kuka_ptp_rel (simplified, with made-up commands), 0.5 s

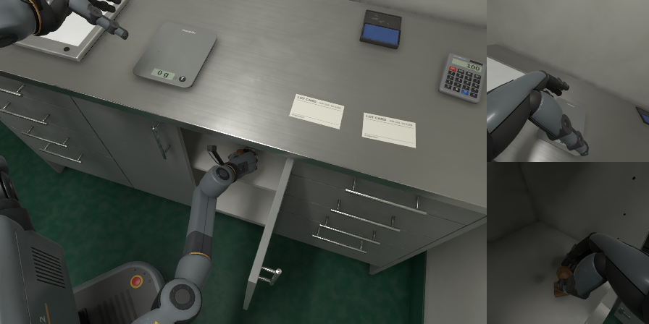R joints 64 -6 -81 42 11 -34 131, 666 265 603, 17 67 -73, 97 -25 0, 22, tips 17 25 124, 25 65 125, 6 63 125, -13 57 121. L joints -18 100 73 113 -110 98 -68, 448 386 1137, 81 -15 -57, -19 -98 -2, 96, tips 17 13 122, 29 -106 124, 6 -107 125, -18 -107 121. Torso joints 405. Camera 409 -226 1546, 23 43 -87, 89 -45 2

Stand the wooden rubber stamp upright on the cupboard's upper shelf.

R: PTP_REL {A1 1.49, A2 -0.94, A3 -6.03, A4 -3.45, A5 0.68, A6 3.07, A7 5.82}
R: GRIP(7.1)
L: PTP_REL {A1 -0.04, A2 0.00, A3 -0.06, A4 -0.05, A5 -0.01, A6 -0.08, A7 -0.01}
